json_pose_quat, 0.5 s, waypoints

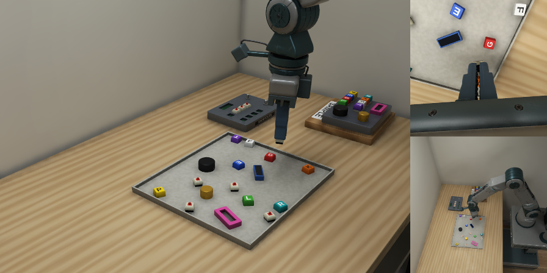R 488 16 898, 0 0 -100, 41 -91 0, 3. Base. Camera 81 780 1318, 54 -71 -45, -79 -62 2
{"arm": {"position": [0.488, 0.016, 0.898], "rotation": [0.001, -0.978, -0.210, 0.001], "gripper": 0.003}, "base": [0.000, 0.000, 0.000]}

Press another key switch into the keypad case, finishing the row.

{"arm": {"position": [0.640, -0.069, 0.898], "rotation": [0.003, -0.999, -0.037, 0.002], "gripper": 0.000}}
